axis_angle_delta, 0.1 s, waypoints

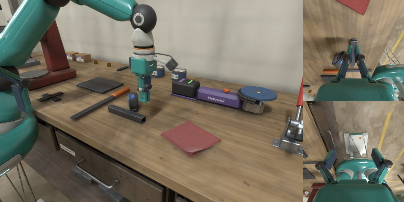R 495 42 205, 0 0 -100, 0 -100 0, 96. L 487 432 100, -1 0 -100, 0 -100 0, 6. Camera 809 -7 346, -50 75 -43, 83 56 -1

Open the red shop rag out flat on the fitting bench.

right position: 0.0 0.0 0.0
left position: 2.3 0.0 -4.1; rotation: 0.39 -0.92 0.01 0.4; gripper: 0.8
